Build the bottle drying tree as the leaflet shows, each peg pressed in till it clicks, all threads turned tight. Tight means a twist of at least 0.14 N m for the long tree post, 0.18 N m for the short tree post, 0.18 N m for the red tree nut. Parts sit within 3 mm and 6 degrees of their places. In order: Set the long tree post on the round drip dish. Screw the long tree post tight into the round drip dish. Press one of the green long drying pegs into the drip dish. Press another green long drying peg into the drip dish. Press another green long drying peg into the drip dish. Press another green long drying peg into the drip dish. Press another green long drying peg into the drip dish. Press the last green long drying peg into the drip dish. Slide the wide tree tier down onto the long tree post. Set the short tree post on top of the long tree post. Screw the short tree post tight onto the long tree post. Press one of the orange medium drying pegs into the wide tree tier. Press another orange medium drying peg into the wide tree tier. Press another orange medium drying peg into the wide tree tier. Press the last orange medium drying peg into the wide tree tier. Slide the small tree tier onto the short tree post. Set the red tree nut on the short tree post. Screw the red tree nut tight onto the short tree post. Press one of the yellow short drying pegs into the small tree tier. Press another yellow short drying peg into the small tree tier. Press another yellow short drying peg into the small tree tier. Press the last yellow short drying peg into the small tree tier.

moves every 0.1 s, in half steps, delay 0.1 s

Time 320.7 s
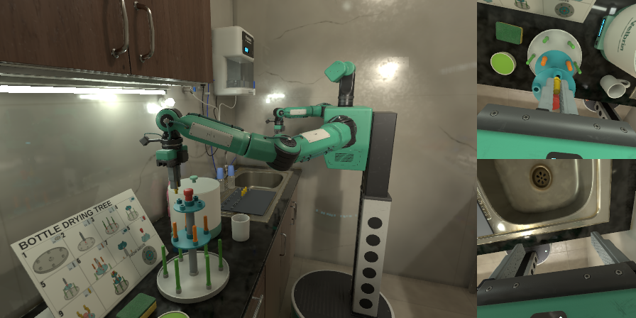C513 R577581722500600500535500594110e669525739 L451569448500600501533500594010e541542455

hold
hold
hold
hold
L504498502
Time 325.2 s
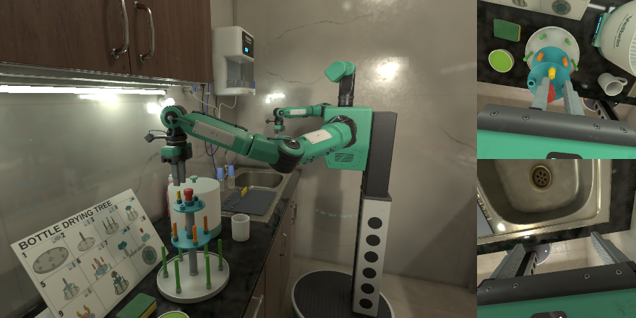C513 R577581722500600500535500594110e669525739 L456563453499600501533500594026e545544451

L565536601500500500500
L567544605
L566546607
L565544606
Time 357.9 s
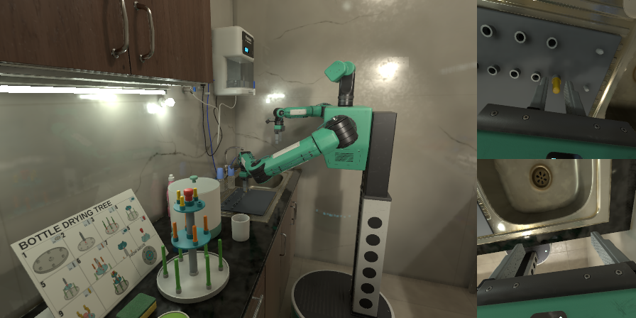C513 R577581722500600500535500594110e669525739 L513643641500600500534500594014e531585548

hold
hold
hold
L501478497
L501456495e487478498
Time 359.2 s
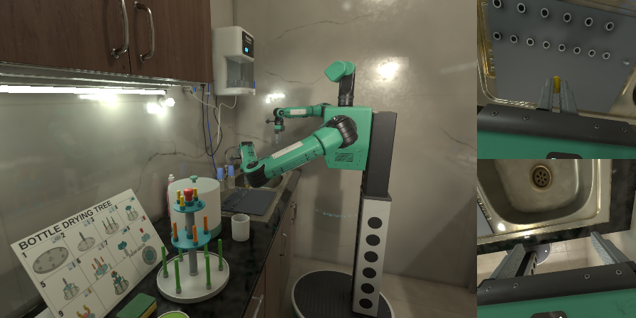C513 R577581722500600500535500594110e669525739 L514620604499600501534500594010e524578511

L507456370e515474380
L506456369
L503456368
L499456368
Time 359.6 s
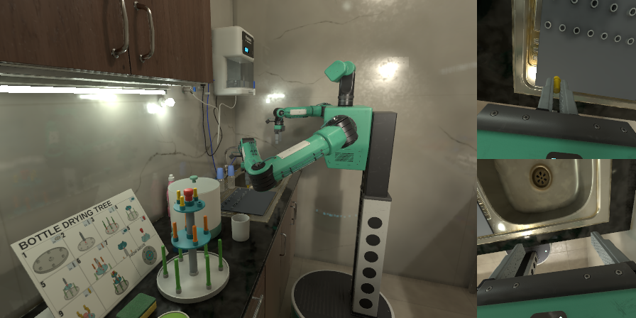C513 R577581722500600500535500594110e669525739 L515610576499600501534500594010e529572484

L494454369
L491456371
L486456371
L482456371500498500500
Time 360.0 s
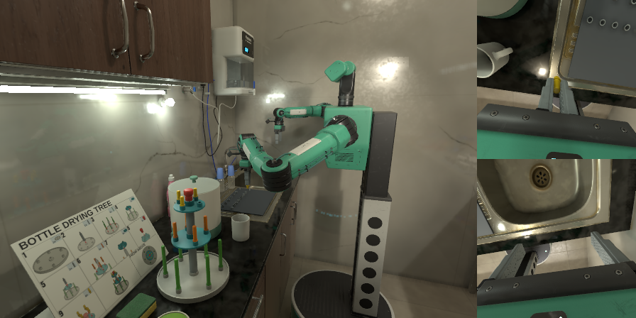C513 R577581722500600500535500594110e669524739 L513601548499600501534500594010e541561460

L477454372
L472454375
L467454378
L463456378
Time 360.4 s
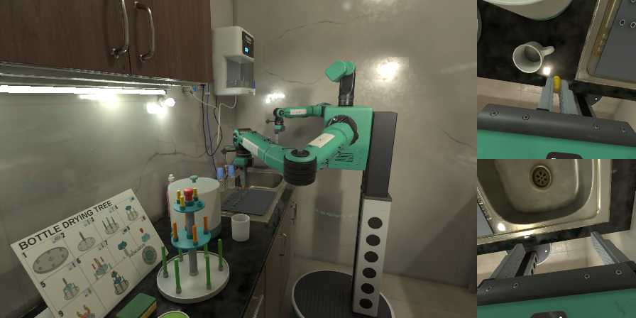C513 R577581722500600500535500594110e669524739 L506591521499600501533499594010e556549442

L459456380
L455456380
L451458382
L450456383
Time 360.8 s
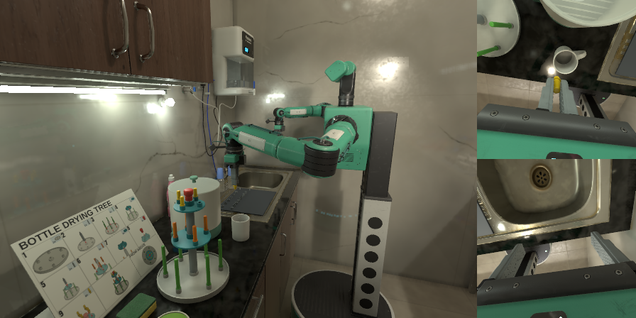C513 R577581722500600500535500594110e669524739 L496582495499600501533499594010e567541435

L448456384
L448456384
L446458385
L445458384
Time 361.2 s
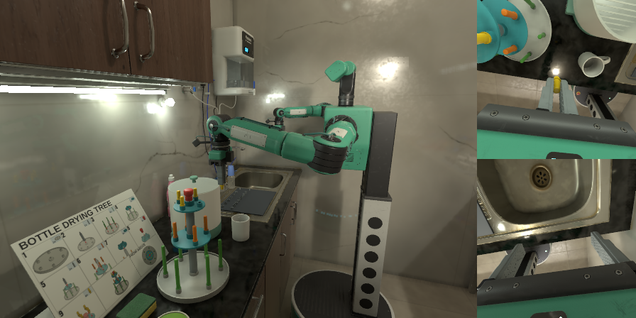C513 R577581722500600500535500594110e668524739 L484573469499600501533499594010e569539434

L446458385e470504516
L449460391e459500522
L457464407
L466474427
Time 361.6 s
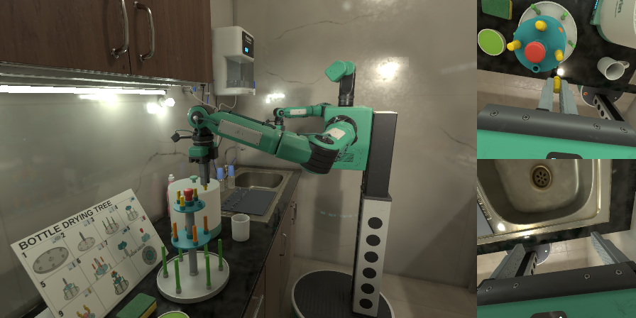C513 R577581722500600500535500594110e669525739 L473564446500600502533499594010e562540437

L481506460
L494534490
L501530502
hold
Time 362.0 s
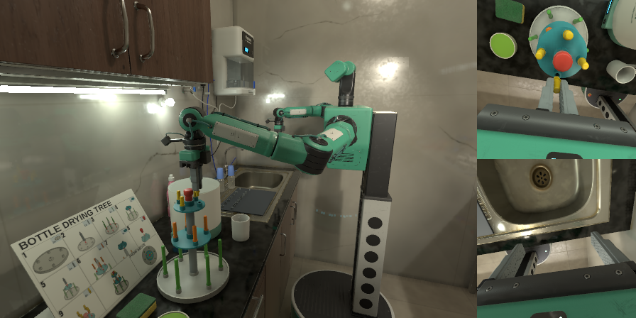C513 R577581722500600500535500594110e669525739 L470568441499600500533500594010e560541438

hold
hold
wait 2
L504498502
hold
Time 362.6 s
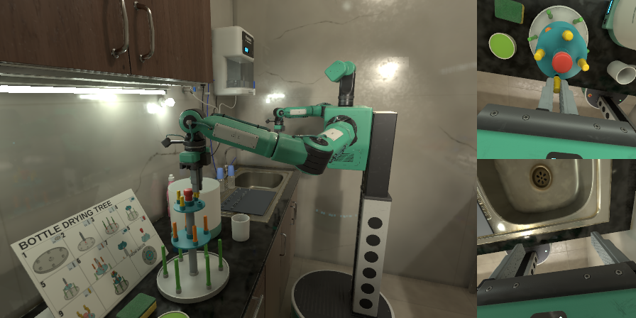C513 R577581722500600500535500594110e669525739 L470568441499600500533500594010e560541438

L504496502
hold
hold
L506510499
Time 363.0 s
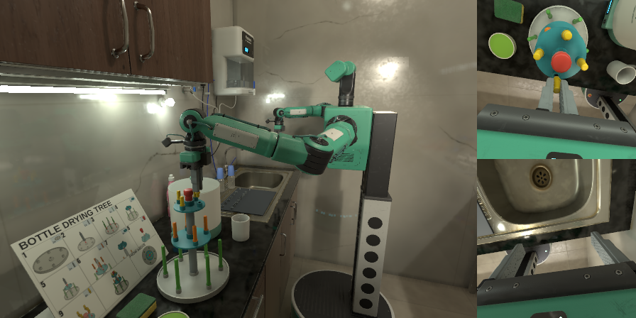C513 R577581722500600500535500594110e669525739 L470568441499600500533500594010e560541438

L511522498
L511522498
L506516499
L503514501
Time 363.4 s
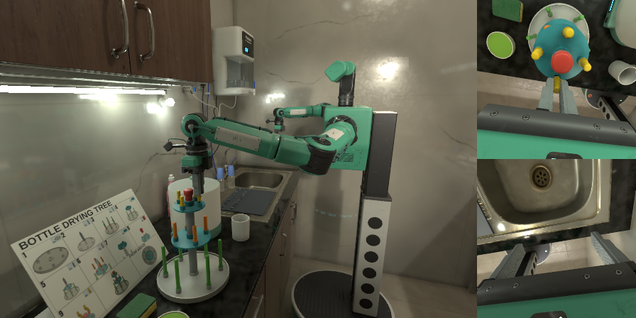C513 R577580722500600500535500594110e669525739 L472573441499600500533500594010e563541437

L503514501
L503510501
hold
hold
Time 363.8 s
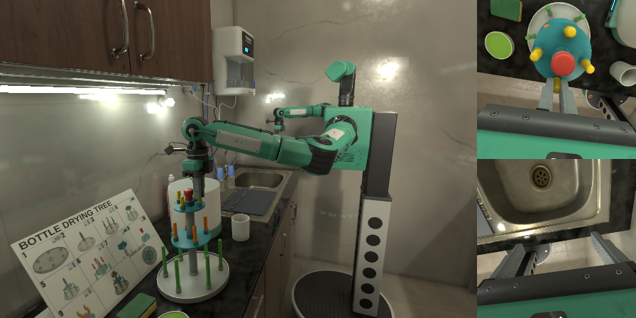C513 R577581722500600500535500594110e668524739 L472575441499600500533500594010e563541437

L501514502
L503522501
L503528501
L501530502
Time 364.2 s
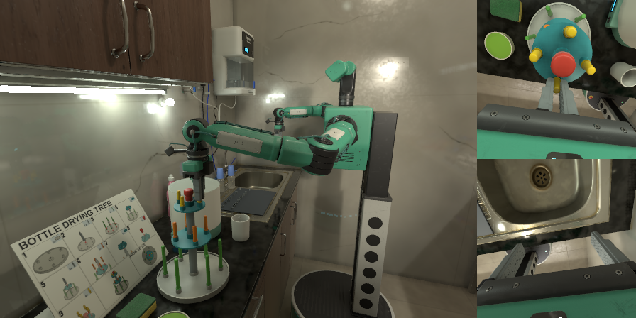C513 R577581722500600500535500594110e668524739 L472576441498600500533501594010e564541436

L501528502
hold
L500520500
L500510500
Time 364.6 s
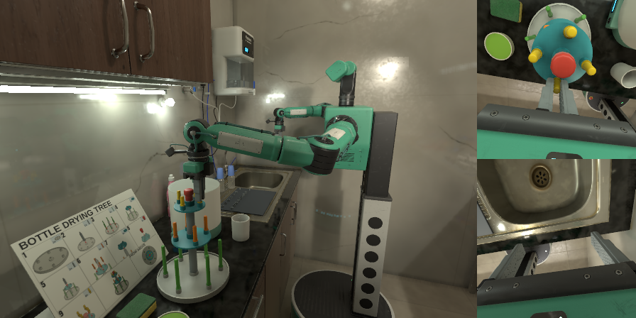C513 R577581722500600500535500594110e668524739 L472576441498600500533501594010e564541436

L501502502
L503496501
L503494501
hold
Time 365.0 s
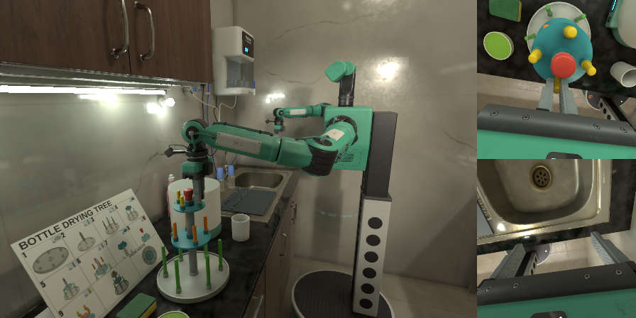C513 R577580722500600500535500594110e668525739 L471576441499600500533500594010e563541437

hold
L503494501500500500513
hold
hold
hold
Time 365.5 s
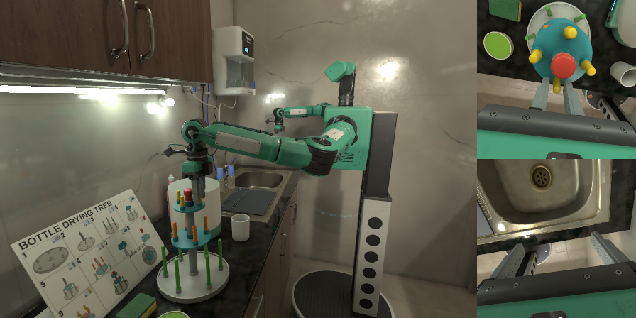C513 R577580722500600500535500594110e669525739 L471576441499600500533500594023e563541437

L503486501
L503464501
L516450507
L536450521
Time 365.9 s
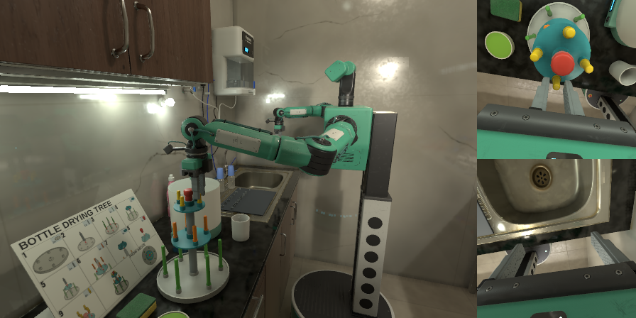C513 R577580722500600500535500594110e669525739 L472571441499600501533500594023e563540437

L564464537500500500540
L592484553500500500540
L611496562500500500538
L616502566
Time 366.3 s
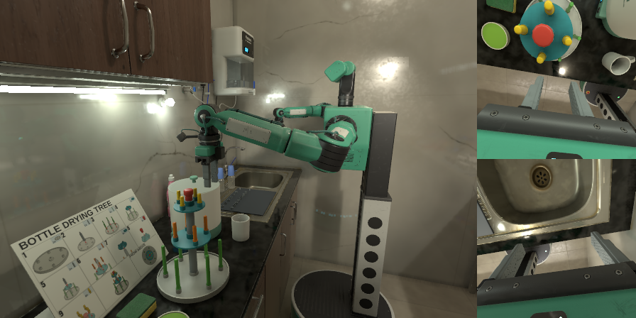C513 R577581722500600500535500594110e669525739 L487565450499600500533501594064e578534429

L610502565e587458474
L600504559e573470482
L580502548
L557502534
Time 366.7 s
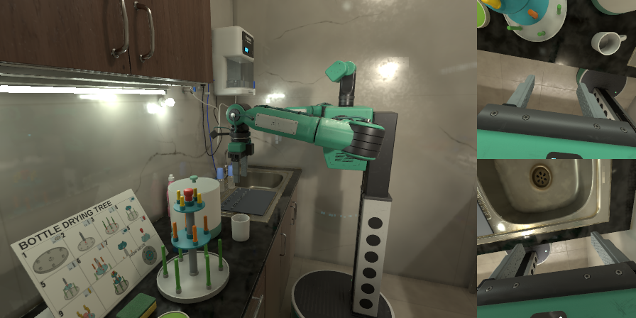C513 R577580722500600500535500594110e668524739 L509566463499600499533501594070e595526425

L535502519
L517500509
L505500501
hold
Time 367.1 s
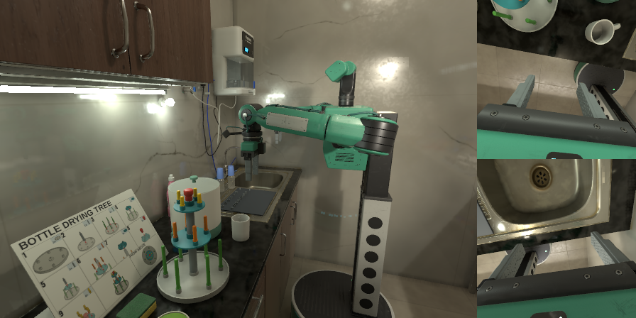C513 R577581722500600500535500594110e668524739 L515566466499600500533500594070e598525424

hold
hold
hold
L503498498
hold
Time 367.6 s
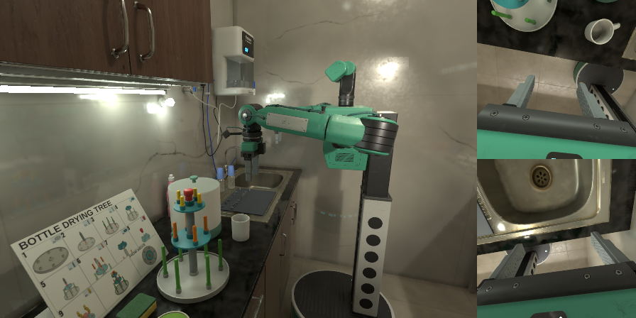C513 R577581722500600500535500594110e668524739 L515566466499600500533500594070e598525424

hold
hold
hold
hold
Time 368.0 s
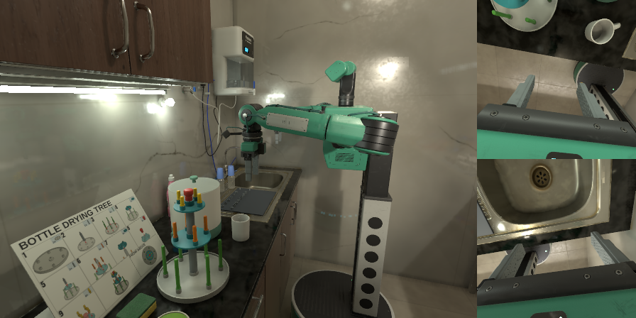C513 R577581722500600500535500594110e668524739 L515566466499600500533500594070e598524424

hold
hold
hold
hold
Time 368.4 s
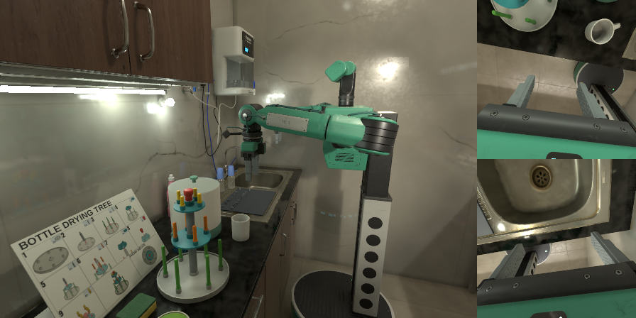C513 R577581722500600500535500594110e668524739 L515566466499600500533500594070e598524424

done
